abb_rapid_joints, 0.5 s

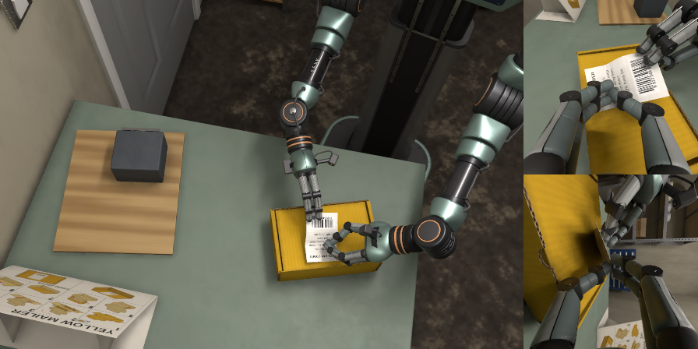R joints -10 -5 83 -96 34 82, 517 -67 126, 78 57 -26, 22 13 97, 0, tips 0 -7 146, 12 6 147, -12 7 147. L joints 19 -6 59 50 -67 1, 556 1 104, 22 -78 -59, -96 -28 0, 0, tips 0 5 144, 12 -4 146, -12 -4 145. Torso joints 881. Base. Camera 994 21 1278, -40 -18 -90, -44 90 1
T_ROB_R: MoveAbsJ [-10.3,-5.5,82.5,-95.9,34.1,81.8], vmax, fine, tool0;
T_ROB_R: g_MoveTo 0.0;
T_ROB_R: Set_thumb [0.0,-7.2,145.6];
T_ROB_R: Set_index [11.5,6.5,147.3];
T_ROB_R: Set_middle [-11.5,7.2,147.0];
T_ROB_L: MoveAbsJ [18.9,-6.2,58.5,49.9,-67.2,1.0], vmax, fine, tool0;
T_ROB_L: g_MoveTo 0.0;
T_ROB_L: Set_thumb [0.0,5.3,144.3];
T_ROB_L: Set_index [11.5,-4.0,146.2];
T_ROB_L: Set_middle [-11.5,-3.8,145.5];
Set_torso [881.3];
Set_base [0.0,0.0,0.0];

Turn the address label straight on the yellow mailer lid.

T_ROB_R: MoveAbsJ [-10.8,-5.9,82.8,-96.1,33.5,81.8], vmax, fine, tool0;
T_ROB_R: Set_thumb [0.0,-3.3,144.0];
T_ROB_R: Set_index [11.5,2.4,145.4];
T_ROB_R: Set_middle [-11.5,3.6,145.3];
T_ROB_L: MoveAbsJ [19.6,-6.1,56.4,50.5,-66.2,-0.3], vmax, fine, tool0;
T_ROB_L: Set_thumb [0.0,3.3,144.2];
T_ROB_L: Set_index [11.5,-3.0,145.9];
T_ROB_L: Set_middle [-11.5,-3.0,145.9];
